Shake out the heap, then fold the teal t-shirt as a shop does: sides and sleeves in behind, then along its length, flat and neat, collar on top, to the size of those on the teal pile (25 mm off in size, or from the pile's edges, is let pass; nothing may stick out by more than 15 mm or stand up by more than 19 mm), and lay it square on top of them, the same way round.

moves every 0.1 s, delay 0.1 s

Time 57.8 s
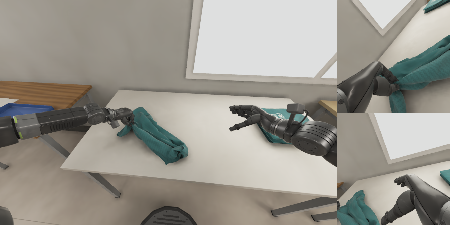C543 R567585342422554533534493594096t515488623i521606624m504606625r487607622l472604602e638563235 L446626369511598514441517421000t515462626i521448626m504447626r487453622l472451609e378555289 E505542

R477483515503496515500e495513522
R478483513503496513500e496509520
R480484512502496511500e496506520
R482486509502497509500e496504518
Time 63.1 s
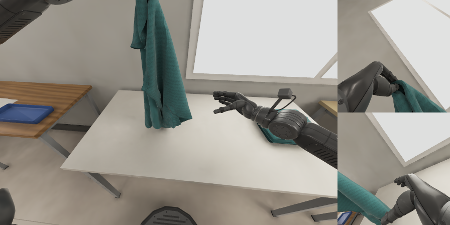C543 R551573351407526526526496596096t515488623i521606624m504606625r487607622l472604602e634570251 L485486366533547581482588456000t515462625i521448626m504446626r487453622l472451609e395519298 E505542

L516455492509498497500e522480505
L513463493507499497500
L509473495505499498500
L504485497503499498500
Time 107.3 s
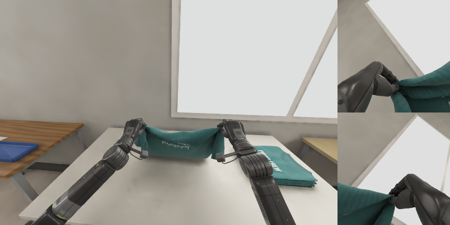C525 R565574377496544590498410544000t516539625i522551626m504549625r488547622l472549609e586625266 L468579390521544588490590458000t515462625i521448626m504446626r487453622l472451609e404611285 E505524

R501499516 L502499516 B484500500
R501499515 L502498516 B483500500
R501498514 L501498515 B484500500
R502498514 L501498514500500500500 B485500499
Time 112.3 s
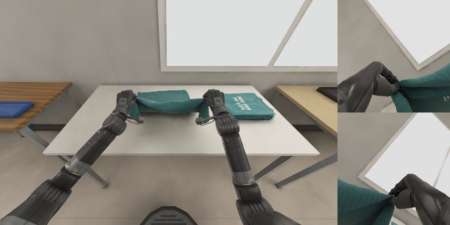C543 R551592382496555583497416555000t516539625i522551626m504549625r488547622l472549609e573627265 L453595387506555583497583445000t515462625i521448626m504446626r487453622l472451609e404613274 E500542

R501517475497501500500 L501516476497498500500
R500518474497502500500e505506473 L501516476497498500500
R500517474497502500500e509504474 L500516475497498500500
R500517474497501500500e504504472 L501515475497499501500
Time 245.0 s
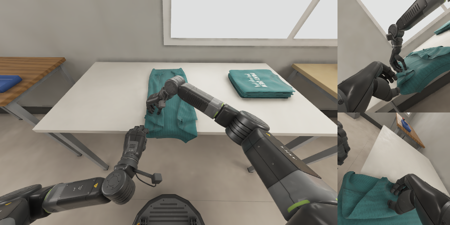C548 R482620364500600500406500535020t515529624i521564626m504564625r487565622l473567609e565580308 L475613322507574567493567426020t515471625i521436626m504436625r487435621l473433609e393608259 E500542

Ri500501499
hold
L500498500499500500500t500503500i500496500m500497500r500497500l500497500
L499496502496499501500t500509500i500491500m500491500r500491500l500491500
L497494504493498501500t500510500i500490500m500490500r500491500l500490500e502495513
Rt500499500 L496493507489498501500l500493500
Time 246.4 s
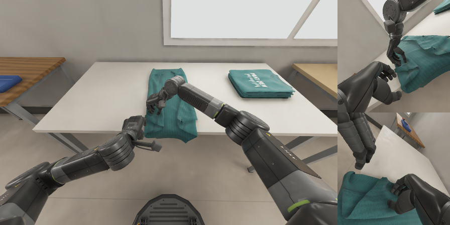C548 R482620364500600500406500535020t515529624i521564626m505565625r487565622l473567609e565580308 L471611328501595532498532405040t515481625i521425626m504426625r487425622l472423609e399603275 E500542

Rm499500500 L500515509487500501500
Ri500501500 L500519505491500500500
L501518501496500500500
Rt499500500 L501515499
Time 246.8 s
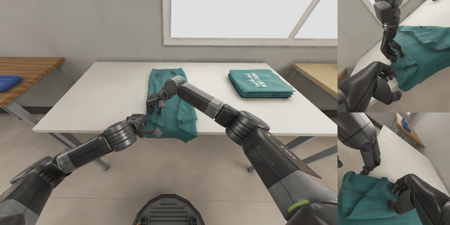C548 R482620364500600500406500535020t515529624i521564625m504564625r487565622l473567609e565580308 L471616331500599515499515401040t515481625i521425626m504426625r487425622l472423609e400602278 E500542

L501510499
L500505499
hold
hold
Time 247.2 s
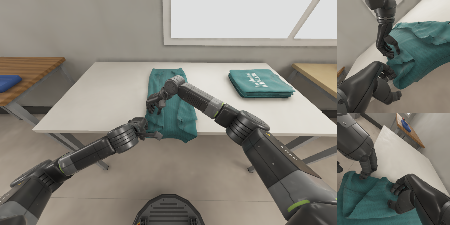C548 R482620364500600500406500535020t515529624i521564625m504564625r487565622l473567609e565580308 L471621331500599514499514401041t515481625i521425626m504426625r487425622l472423609e400604276 E500542

hold
Ri500500501m501500501
Rt500499500 L501499499t500496500i500504500m500503500r500503500l500502500
Lt500494500i500506500m500505500r500505500l500504500
L501499498t500494500i500506500m500505500r500505500
Lt500495500i500506500m500505500r500505500l500504500
L501499497t500495500i500507500m500505500r500505500l500504500
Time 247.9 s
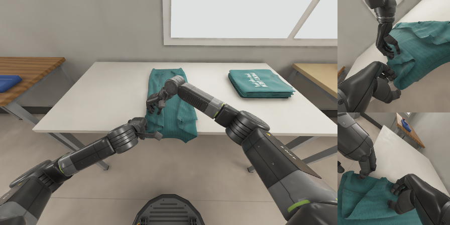C548 R482620364500600500406500535020t515529624i521564626m505564626r487565622l473567609e565580308 L471621331500599514499514401031t515476625i521429626m504430625r487430622l472426609e400604276 E500542

Lt500495500i500507500m500505500r500505500l500504500
Rt501500500i500500499m499500499 L501500497t500495500i500508499m500505500r500505500l500505500
Lt500495500i500509499m500505500r500505500l500505500
L500501497t500495500i500509499m500505500r500505500l500506500
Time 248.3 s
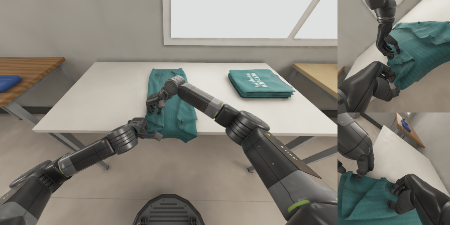C548 R482620364500600500406500535020t515529624i521564626m504564626r487565622l473567609e565580308 L471621330500599514499514401020t515470625i521434626m504436625r487435622l472431610e400604276 E500542

Ri500501500 L500501497t500495500m500505500r500505500l500506500
Rt500500501 Lt500495500i499508499m500505500r500505500l500506500
Rm500501501 L501500498t500495500i499506500m500505500r500505500l500506500
L501500498t500495500i500506500m500506500r500505500l500506500
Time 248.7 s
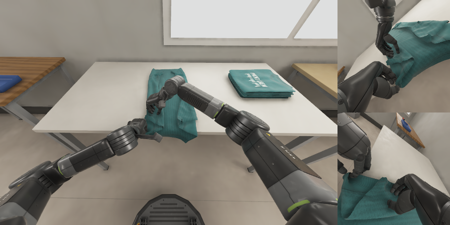C548 R482620364500600500406500535020t516529624i521564625m504564625r487565622l473567609e565580308 L471622330500599514499514401007t515464625i521443626m504442626r487442622l472439610e400604275 E500542

Rt499499500i500501501 L501501498t500494500i500506500m500506500r500505500l500506500
Rt499499500 L500500498t500493499i500508498m500506499r500505500l501506500
L500500497t500492499m500506500r500505500l501506500
L501500497t500493499i500505499m500503500r500505500l501505499
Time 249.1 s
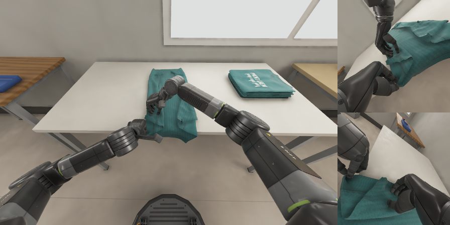C548 R482620364500600500406500535020t515530625i521564626m504564625r487565622l473567609e565580308 L471622329500599514499514401000t515461626i521447626m504449626r487448622l472446610e399604275 E500542

Rm501500500 L501501497t501483494i499511496m500502498
L501501498t503470487i498519492m500506496
Rt499499499 Lt504463481i496525489m501508495
hold
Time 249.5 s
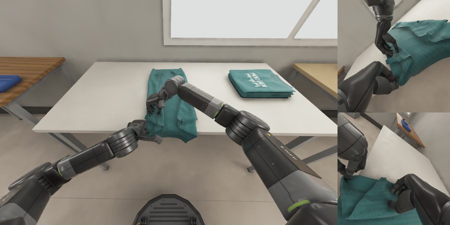C548 R482620364500600500406500535020t515530625i521564626m504564625r487565622l473567609e565580308 L471623329500599514499514401000t515458625i521446627m504452624r487453622l473451609e399604274 E500542

hold
Ri499501500
Rm499501500 L501500498
Lt504467482
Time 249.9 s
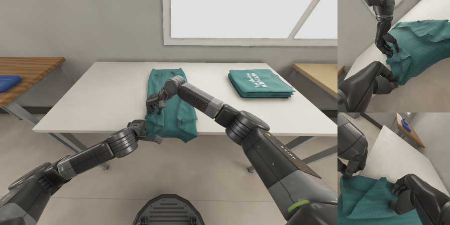C548 R482620364500600500406500535020t515529624i521564626m505564625r487565622l473567609e565580308 L471623329500599515499515401000t515456625i523446627m506453624r487453622l473451609e399605274 E500542

Rt499500501i500501500
hold
Ri501501500
L501499498502500500500
L501499497505501500500
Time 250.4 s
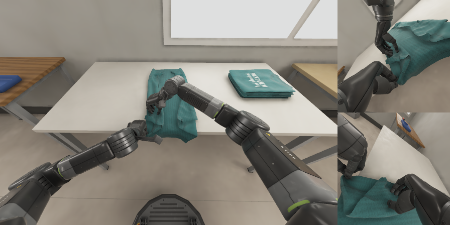C548 R482620364500600500406500535020t515529625i521564625m504565625r487565622l473567609e565580308 L471623329500599514499515401000t515454624i524446627m505454624r487453622l473451609e399605274 E500542

Rt500499500 L501499495508501500500
L501499494510501500500
Rm500500501 L502499493511502500500
L502499494512502500500
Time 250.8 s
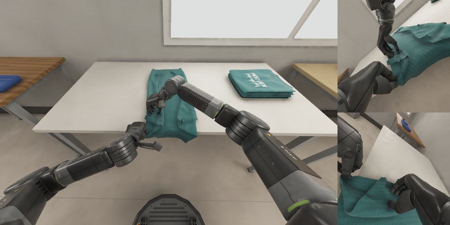C548 R482620364500600500406500535021t515529625i521564625m504565625r487565622l473567609e565580308 L471623327501597525498525403000t515454624i524445627m505454624r487453622l473451609e398605271 E500542

L502499494512502500500t504469483
L502500494512502500500e492500487
L502500493512502499500
L501500494512502499500
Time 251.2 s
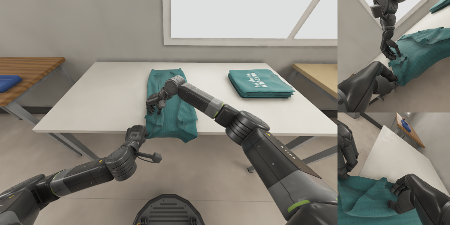C548 R482620364500600500406500535021t515529625i521564625m504564626r487565622l473567609e565580308 L472623326502591541495541409000t515454624i524445627m505454624r487453622l473451609e395607266 E500542

L501500494511502499500
Rt499500499 L501501494511502500500
Rm500501499 L501500494511502499500
L502501494511502499500
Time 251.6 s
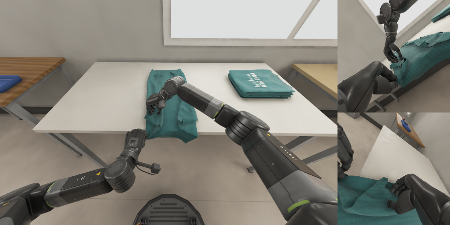C548 R482620364500600500406500535020t515529624i521564625m504564626r487565622l473567609e565580308 L472623325504584554494554416000t515454624i524446627m505454624r487453622l473451609e392607260 E500542

Rt499500500 L502500495510502499500
L501500496508502500500
hold
hold
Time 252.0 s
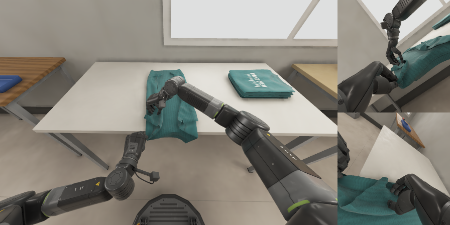C548 R482620364500600500406500535021t515529624i521564625m504565625r487565622l473567609e565580308 L472623324506577564492564424000t515454624i524446627m505454624r487453622l473451609e391608255 E500542

Rm501500501
Rt499500501
hold
Ri499501501
Rm499501500 L501499499
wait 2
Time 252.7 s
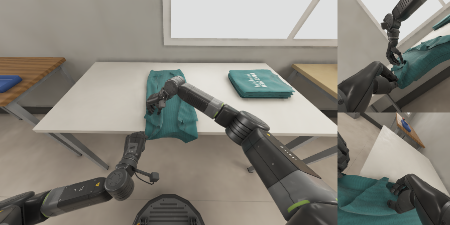C548 R482620364500600500406500535020t515529625i520564626m504564625r487565622l473567609e565580309 L472623324506576564492564424000t515454624i524446627m505453624r487453622l473451609e390608255 E500542

Ri500501500
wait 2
R500495500i501501500m500500501
R501490500t500500499
R500482500501501500500i501500499
R500476502501502500500m500500499
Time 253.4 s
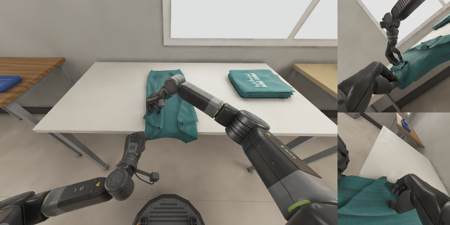C548 R482618364500600500406500535021t514529624i521565626m504565626r487565622l473567609e565579309 L472623324507576564492564424000t515454624i524446627m505453624r487453622l473451609e390608255 E500542

R497478509502503500500i500499500
R494486518502505501500
R492492525503506501500
R492495527503505500500
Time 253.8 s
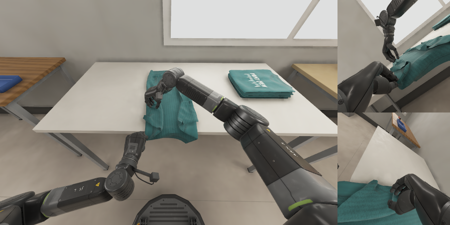C548 R480611369500600502409499540020t515529624i521564625m504565625r487565622l473567609e563575310 L472623324506576564492564424000t515454624i524446627m505453624r487453622l473451609e390608255 E500542

R492496527503505500500
R491497527503505500500
R491502526503504500500e472486502
R491507523e469485500
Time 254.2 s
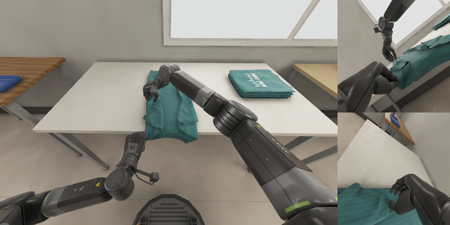C548 R477611380500600505411498546020t515529624i521564626m504565625r487565622l473567609e553571312 L472623324506576564492564424000t515454624i524446627m505453624r487453622l473451609e390608255 E500542

R495515518501501500500e472490498
R497521511e476496496
R499522506e483501495
R500517502e490503496
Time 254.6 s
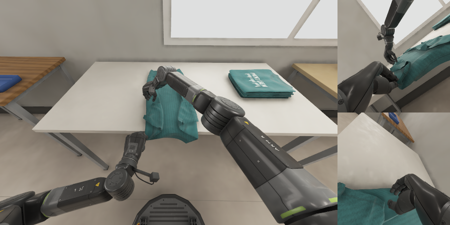C548 R474618387500600506412497547020t515529624i521564626m504565625r487565622l473567609e541566311 L473623324506576564492564424000t515454624i524446627m505453624r487453622l473451609e391608254 E500542

R501510500e496503497
R501504499e499501498
Re499501499
Rt501500501i499501500
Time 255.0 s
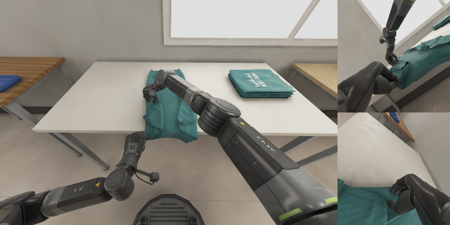C548 R474621388500600507412497547020t515529624i521564625m504565625r487565622l473567609e538567311 L473622324507576564492565424000t515454624i524446627m505453624r487453622l473451609e391608255 E500542

hold
hold
L501499498501500500500
L501499497502501500500
L501499495503501500500
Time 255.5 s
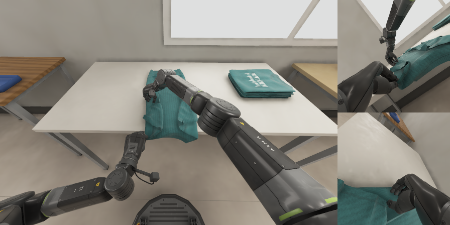C548 R474621388500600507412497547020t515530625i520564625m504565625r487565622l473567609e538567310 L472622324507576564492565424000t515454624i524446627m505453624r487453622l473451609e391608255 E500542

Ri501501500 L502498494503502500500
Rt501499500 L502498494504502499500e496496497
Ri501502500 L502498494504502499500
L501499494504502500500
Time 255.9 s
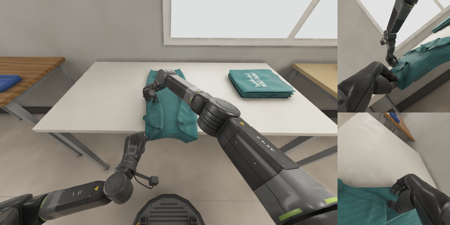C548 R474621388500600507412497547020t515530625i521564625m504565625r487565622l473567609e538567310 L473622322508573567491568427000t515454624i524446627m505454624r487453622l473451609e389607253 E500542

L502499494503502500500
L502499495503502500500
L502499496
Ri499501501
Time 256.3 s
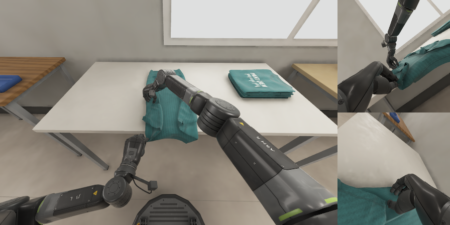C548 R474621388500600507412497547021t515529624i522564625m504565625r487565622l473567609e538567310 L473622320510570571490571431000t515454624i524446627m505454624r487453622l473451609e388607252 E500542

hold
hold
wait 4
L500497499497500500500
L500497500494500500500
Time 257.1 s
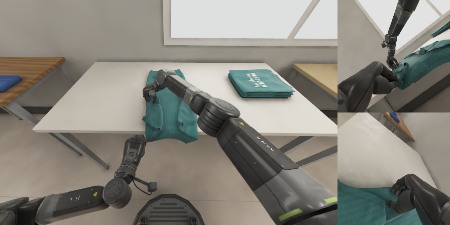C548 R474621388500600507412497547021t515529624i521564626m504565625r487565622l473567609e538567310 L473622320511570571489572431000t515454624i524446627m505454624r487453622l473451609e388607251 E500542

Ri501501500 L500496502489499501500
L501495502485499502500
L502494502483499502500
L501495502483499503500
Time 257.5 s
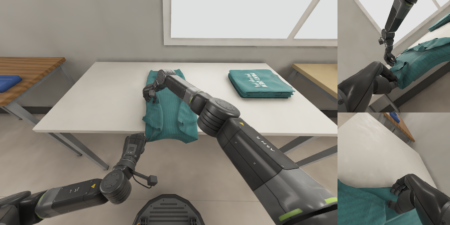C548 R474621388500600507412497547021t515529624i521564625m504565625r487565622l473567609e538567310 L473622321509580559489560420000t515454624i524446627m505453624r487453622l473451609e389606255 E500542

L501495502483499503500
L501495502483499502500e507494524
Rt500501500 L501495502483499502500
Ri499501500 L500495502483499502500
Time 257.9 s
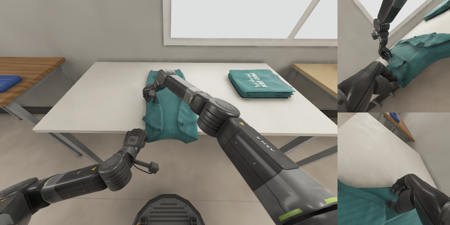C548 R474621388500600507412497547021t516529624i522564625m504565625r487565622l473567609e538567310 L473621321505592539489539409000t515454624i524446627m505453624r487453622l473451609e392605263 E500542

L501496502483500502500
Rt499500500 L501496502484500502500
L501496502484500502500
L500496502483499502500
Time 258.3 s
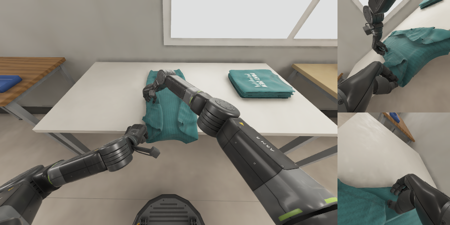C548 R474621388500600507412497547021t515529624i521565625m504565625r487565622l473567609e538567310 L473620322503598520489520403000t515453624i524446627m505453624r487453622l473451609e395603272 E500542

L501496502482499502500
L501496502483500502500
L501497502483500502500
L501497502484500502500e510492517
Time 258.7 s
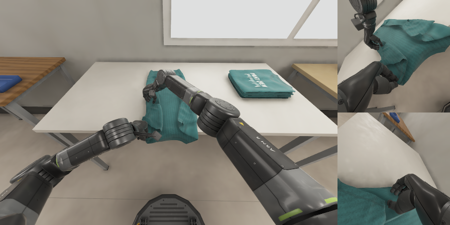C548 R474621388500600507412497547021t515529624i521565625m504565625r487565622l473567609e538567310 L473619322500600494489494401000t515453624i524445627m505453624r487453622l473451609e400601279 E500542

Ri501500501 L501497501486500502500
Rt499501500 L501497501490500501500e503490512
hold
Ri500501500 L500499499498500500500
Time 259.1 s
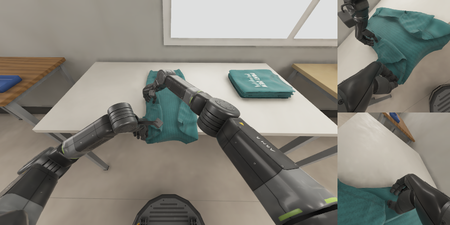C548 R474621388500600507412497547021t515529624i521564626m504565625r487565622l473567609e538567310 L473618322498597477490477403000t515453624i524445627m505453624r487453622l473451609e403598285 E500542

hold
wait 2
Lt504474486i495522490m499505497r500499500l499498501
Lt502491495i497509496m499495500r500492500l499493501
Lt500513500i498493499m499486501r499480502l499485501
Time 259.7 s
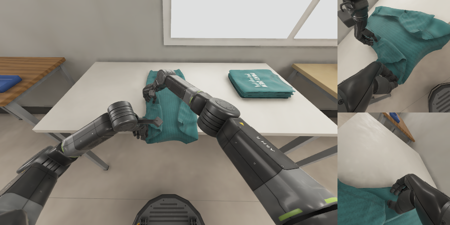C548 R474621388500600507412497547021t515529625i521564626m504565625r487565622l473567609e538567310 L472618322498597476490476403000t515453624i524445627m505453624r487453622l473451609e403597285 E500542

Lt500521502i497490499m499479504r500486500l500483500
Lt500524502i498489498m500484502l500490500
Lt500514501i499492499m500492501r501495499l501493499
Lt500504500i500498499m500498499
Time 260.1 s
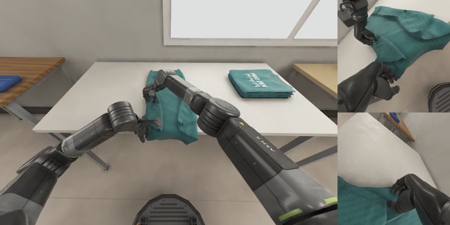C548 R474621388500600507412497547020t515529624i521564626m504565625r487565622l473567609e538567310 L473618322498597476490476404019t515470625i521435626m504435626r487437622l472434610e403597285 E500542

Ri499501499 Li500501500
Ll500499500
Rt499501499 Lt500499500
Ri500501500
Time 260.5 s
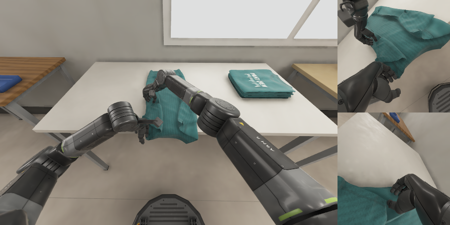C548 R474621388500600507412497547021t515529624i520565625m504565625r487565622l473567609e538567310 L472618322498597476490476403026t515474624i521433625m504433625r488433622l473431609e403597285 E500542

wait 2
Ri501500501
Rt500500501
hold
Rt501499501
hold
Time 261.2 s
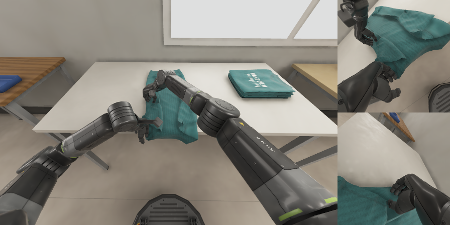C548 R474621388500600507412497547020t514530624i521565625m504565625r487565622l473567609e538567310 L472618322498597476490476403025t515473624i521433625m504433625r488432622l473431609e403597285 E500542

Ri500499500
R501496498 L501496499
R501488498e508493503 L500492499e497490505
R502478498500501500500e511484505 L499486500e494483509
R503470499e512480506 L498482499e492477510
